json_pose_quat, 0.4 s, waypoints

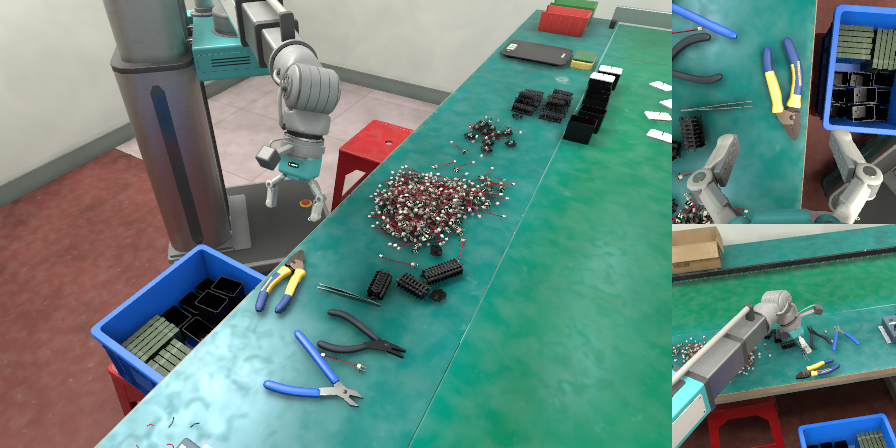R 75 -756 882, -26 -32 -91, -78 63 0, 70. Camera 21 -1327 1343, 16 74 -65, 98 -22 -1
{"arm": {"position": [0.075, -0.756, 0.882], "rotation": [0.190, 0.422, -0.882, 0.090], "gripper": 0.070}}

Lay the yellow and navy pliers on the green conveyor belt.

{"arm": {"position": [0.075, -0.756, 0.834], "rotation": [0.197, 0.421, -0.881, 0.093]}}
